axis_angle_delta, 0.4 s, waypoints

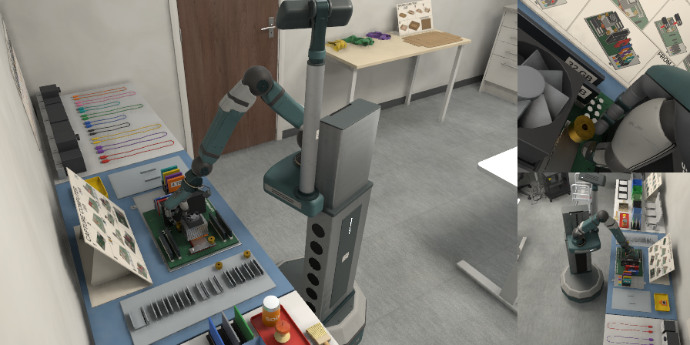R 277 500 53, 0 0 -100, 42 91 0, 4, tips 16 33 124, 16 60 125, 6 44 74. Base. Camera -748 1117 1064, 58 -59 -57, -72 -70 -1

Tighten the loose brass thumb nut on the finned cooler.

position: -1.9 1.8 -0.1; rotation: -0.01 0.06 1.00 2.1; gripper: 0.7; thumb: 0.0 -0.2 0.1; index: 0.0 0.2 0.1; middle: -0.1 0.0 0.0
base: 0.0 0.0 -0.1
